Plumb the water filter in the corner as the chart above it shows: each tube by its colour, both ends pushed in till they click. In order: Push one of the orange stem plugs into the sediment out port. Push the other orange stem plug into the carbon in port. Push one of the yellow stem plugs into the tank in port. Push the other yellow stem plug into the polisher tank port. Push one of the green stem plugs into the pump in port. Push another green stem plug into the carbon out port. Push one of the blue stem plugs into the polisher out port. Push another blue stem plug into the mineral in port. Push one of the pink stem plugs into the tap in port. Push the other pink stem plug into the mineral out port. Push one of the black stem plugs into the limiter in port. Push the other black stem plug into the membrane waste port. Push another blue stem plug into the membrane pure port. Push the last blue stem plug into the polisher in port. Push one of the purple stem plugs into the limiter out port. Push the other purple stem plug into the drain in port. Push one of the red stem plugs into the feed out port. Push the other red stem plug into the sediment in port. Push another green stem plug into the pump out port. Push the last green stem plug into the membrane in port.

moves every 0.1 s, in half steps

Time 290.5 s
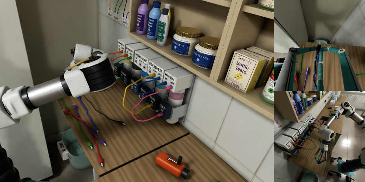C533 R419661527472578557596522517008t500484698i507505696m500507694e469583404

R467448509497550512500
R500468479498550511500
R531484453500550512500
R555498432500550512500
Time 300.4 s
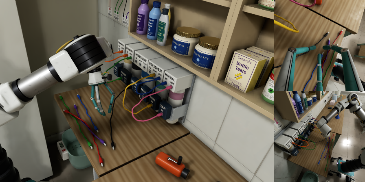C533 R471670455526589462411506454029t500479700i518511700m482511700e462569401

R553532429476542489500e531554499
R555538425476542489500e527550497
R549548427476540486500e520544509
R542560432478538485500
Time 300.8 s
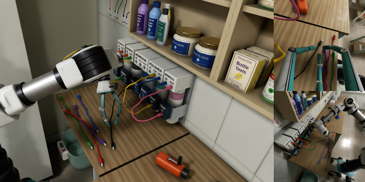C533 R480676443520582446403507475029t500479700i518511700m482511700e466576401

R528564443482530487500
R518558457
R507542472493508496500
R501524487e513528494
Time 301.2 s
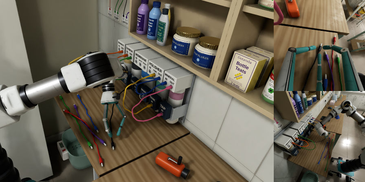C533 R483684435517577439402510485029t500479700i518511700m482511700e469582403

R499512495e512526491
Re513528489
hold
hold
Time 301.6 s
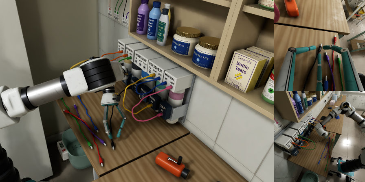C533 R483686435517577439402510485029t500479700i518511700m482511700e470586401

hold
hold
R494512490
R490526481
R487540470
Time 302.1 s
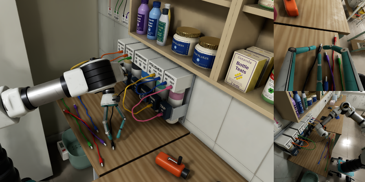C533 R482687434517577439402510485029t500479700i518511700m482511700e471587401

R487546470
R491546476
R493542484t500502500i498499500m502499500
R495534493t500505499i493496498m502498500
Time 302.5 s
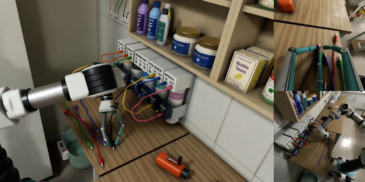C533 R481694430517577439402510485022t500479700i518510700m491507696e472590399

R497528494t500512496i485491494m506495498e510528494
Rt500524491i472483487m515488493
R499516495t500535485i464479480m526481485
Rm525481485
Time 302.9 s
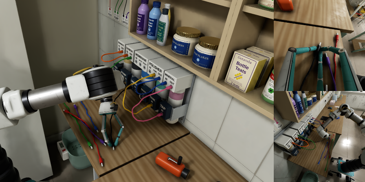C533 R481695430518577439402511485007t500483697i507504696m500505693e473592399

Rt500534486m525481485
hold
hold
R495490497501498503500t500533487
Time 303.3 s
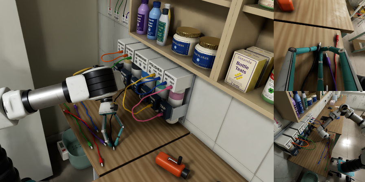C533 R481695430519577439402512485007t500483697i507504696m501505693e473592399

R493468500501494503500
R491444508501486503500
R488422521499476502500t500528489i470482483m520481487
R479418536500466500500t500521493i478486489m512485493
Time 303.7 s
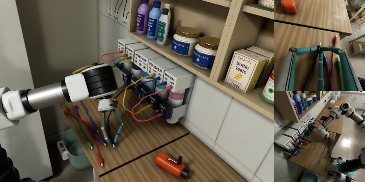C533 R481689431521577440403511479008t500485697i508505696m502506693e472588397

R473420551500458500500
R470424561498454499500
R468428564498452499500m513485492
R469434563498452499500
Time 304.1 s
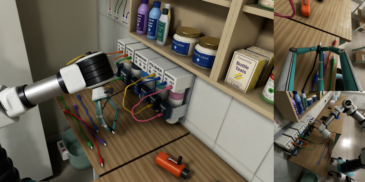C533 R478677440535577447411511456008t500485697i508505697m501506693e468580401

R470438561500452500500
R473440558500452500500e473454515
R478442559500452500500
R483444557500450500500
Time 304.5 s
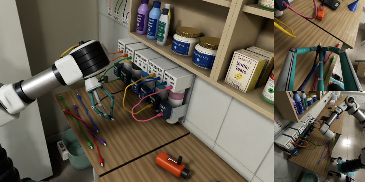C533 R475668450548577458425511435008t500485697i508505697m501506693e464573404

R489446556500450500500
R497448554500450500500
R504448553501450498500
R508450553501452498500
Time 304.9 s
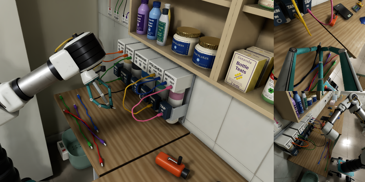C533 R475660460557577472446510417008t500485697i508505697m501506693e461568403

R515452555501450498500
R519452555500450500500
R522454554500450500500
R524452555503450499500
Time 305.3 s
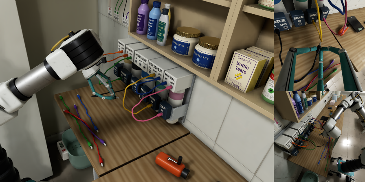C533 R479653469563577488470510405008t500485698i508505697m501506693e460565399

R524452555503450499500
R524450558503450499500e504498456
R526450559501452498500e504498461
R527448562501452498500
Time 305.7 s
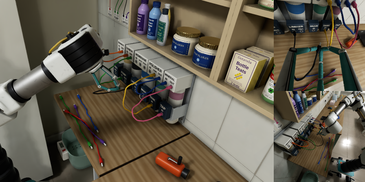C533 R483646479564577506496511401008t500485698i508505697m501506693e460564393

R529448563501450498500
R531446566500450500500
R534444568502450501500
R537444572503452499500
